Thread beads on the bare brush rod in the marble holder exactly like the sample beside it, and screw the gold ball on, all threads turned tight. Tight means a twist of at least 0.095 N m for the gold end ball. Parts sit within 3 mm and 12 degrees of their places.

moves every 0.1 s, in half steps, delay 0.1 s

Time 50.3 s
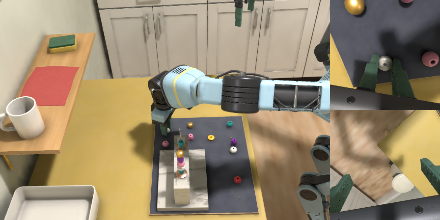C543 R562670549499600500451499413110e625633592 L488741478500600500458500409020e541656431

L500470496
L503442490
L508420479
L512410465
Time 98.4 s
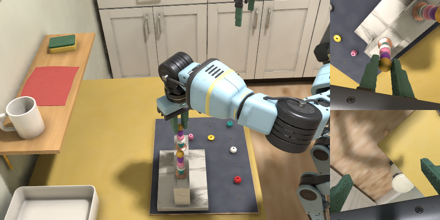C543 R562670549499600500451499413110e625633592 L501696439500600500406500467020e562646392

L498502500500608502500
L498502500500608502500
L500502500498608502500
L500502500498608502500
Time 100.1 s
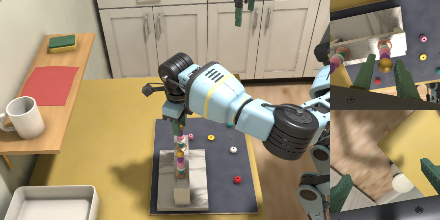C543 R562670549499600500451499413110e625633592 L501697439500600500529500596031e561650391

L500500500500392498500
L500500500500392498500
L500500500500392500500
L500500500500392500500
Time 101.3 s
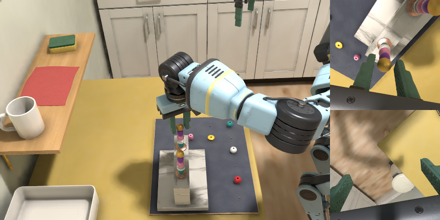C543 R562670549499600500451499413110e625633592 L501697439500600500418500442031e562645392

L500500500502392498500
L500500500500392498500
L500500500500392498500
L500500500500392500500e502496500
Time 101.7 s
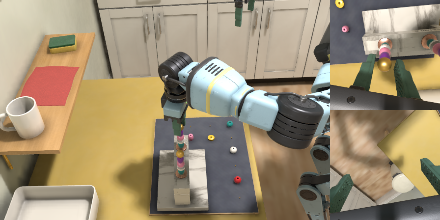C543 R562670549499600500451499413110e625633592 L501697439500600500487500401031e563642393

L500500500502392500500
L500500500502394498500
L500500500502392498500
L500500500500392500500
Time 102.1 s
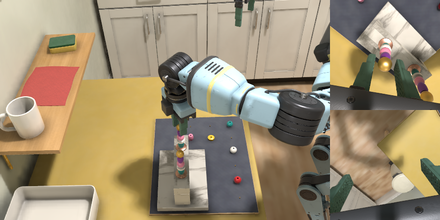C543 R562670549499600500451499413110e625633592 L501697438500600500564500423031e563640393

L500500500500392500500
L500500500502392498500
L500500500502392498500
L500498500500392500500
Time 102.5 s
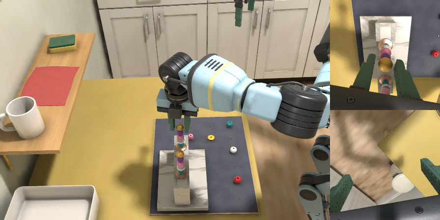C543 R562670549499600500451499413110e625633592 L501697439500600500600500496031e565637395

L500498500500392498500
L500500500502400498500
L500500500500438500500
hold
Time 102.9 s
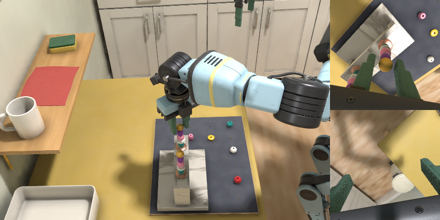C543 R562670549499600500451499413110e625633592 L501697438500600500581500559031e566633397

L500500500500498500500
L500500500500500500485
hold
hold
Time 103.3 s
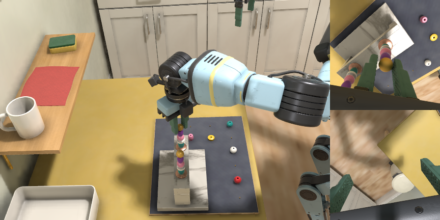C543 R562670549499600500451499413110e625633592 L501697438500600500580500560021e566633397

hold
L500500500500508500500
L500500500500546500500
L500500500500586500500
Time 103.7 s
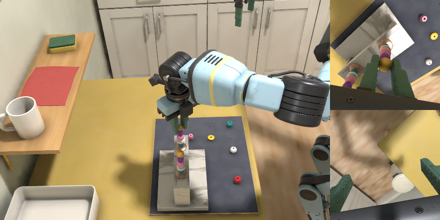C543 R562670549499600500451499413110e625633592 L501697439500600500588500548020e565633397

L500500500500604500500
L500500500500608502500
L500500500500608502500
L500500500498608502500
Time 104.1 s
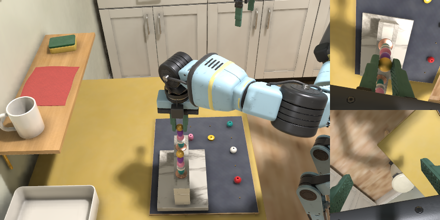C543 R562670549499600500451499413110e625633592 L501697439500600500595500469020e564638394

L500500500498608502500
L500500500500608500500
L500502500500608500500
L500502500498608502500
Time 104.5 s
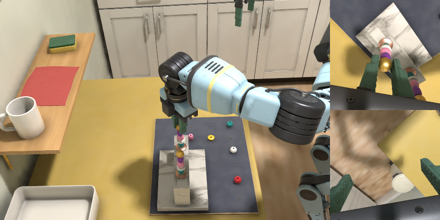C543 R562670549499600500451499413110e625633592 L501697439500600501541500409020e563641393

L500502500498608502500
L500500500498608500500
L500500498498608500500
L500500498500608502500
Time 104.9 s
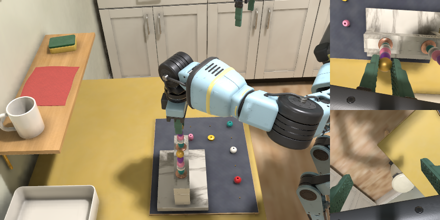C543 R562670549499600500451499413110e625633592 L501697439500600500461500408020e562644392

L500502500500608502500
L500502500498608502500
L500502500498608502500
L498502500498608502500
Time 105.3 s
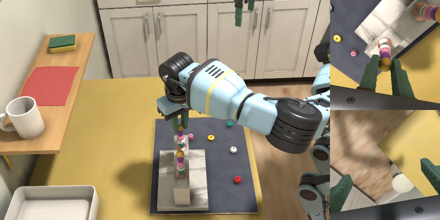C543 R562670549499600500451499413110e625633592 L501697439500600500406500466020e562646392

L498502498498608502500
L498502500500608502500
L500502500500610502500
L500502500500610502500
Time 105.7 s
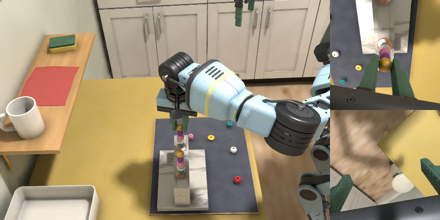C543 R562670549499600500451499413110e625633592 L501697439500600500412500547021e562647391

L500502500498608502500
L500502500498608502500
L500500500500610500500
L500500500500610500500
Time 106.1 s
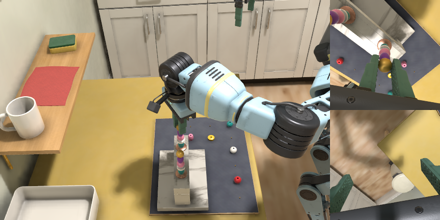C543 R562670549499600500451499413110e625633592 L501697439500600500475500597021e561649391

L500500500500608502500
L500500500500600502500
L500500500500564500500
hold
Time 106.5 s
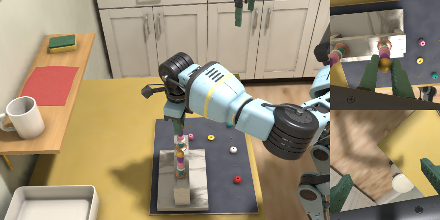C543 R562670549499600500451499413110e625633592 L501697439500600500541500591021e561649391

hold
hold
L500500498500500500515
hold
hold
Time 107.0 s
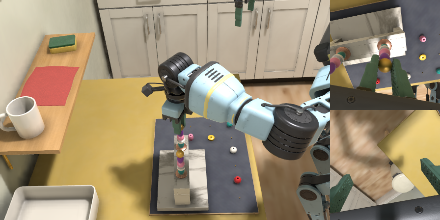C543 R562670549499600500451499413110e625633592 L501697438500600501542499591029e561650391

hold
L500486502500500500511
L500462502e499490506
L508438503500498502521e501484506
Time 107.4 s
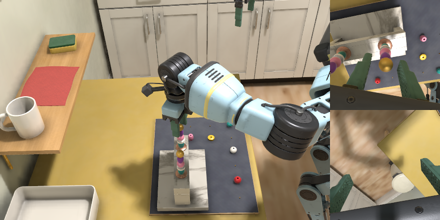C543 R562670549499600500451499413110e625633592 L501694438500600500542499591047e561648392

L524424504498496500500e508476505
L543422510498488500535e512476499
L562434518500478500500
L566452519500474498528
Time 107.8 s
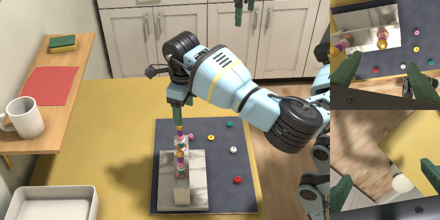C543 R562670549499600500451499413110e625633592 L508678441499600500535500594089e564644391

L555466514500478498500
L535480510500488498500
L516494504
L502500500500498500500
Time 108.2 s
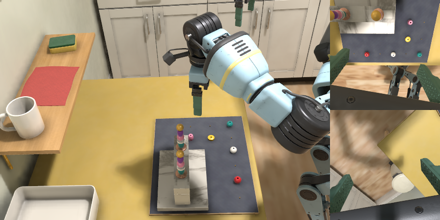C543 R562670549499600500451499413110e625633592 L518672443500600500523500597110e566643389

hold
hold
hold
hold
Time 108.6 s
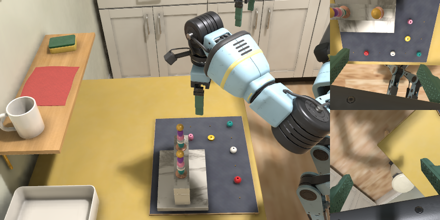C543 R562670549499600500451499413110e625633592 L518672443500600500522500598110e566643389

hold
hold
hold
hold
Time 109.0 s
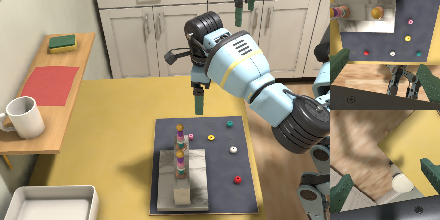C543 R562670549499600500451499413110e625633592 L518672443500600500522500598110e566643389

hold
hold
hold
hold
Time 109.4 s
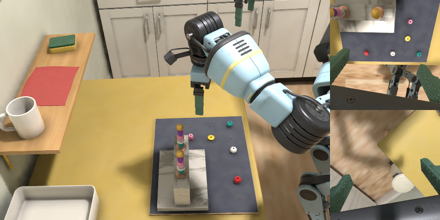C543 R562670549499600500451499413110e625633592 L518672443500600500522500598110e566643389

done
